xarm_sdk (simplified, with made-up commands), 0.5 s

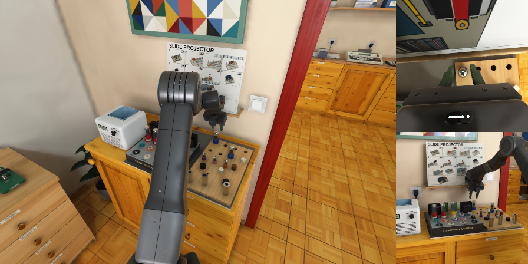R 650 -452 123, 27 -32 -91, -76 -65 1, 40. Base. Camera -86 -35 689, 75 -31 -58, -38 -92 0
arm.set_servo_cartesian([650.1, -451.5, 122.5, 179.6, -24.9, -49.5])
arm.set_gripper_position(308)
base.move(0.0, 0.0, 0.0)

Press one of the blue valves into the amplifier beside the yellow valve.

arm.set_servo_cartesian([648.8, -451.1, 72.0, 179.7, -24.9, -49.5])
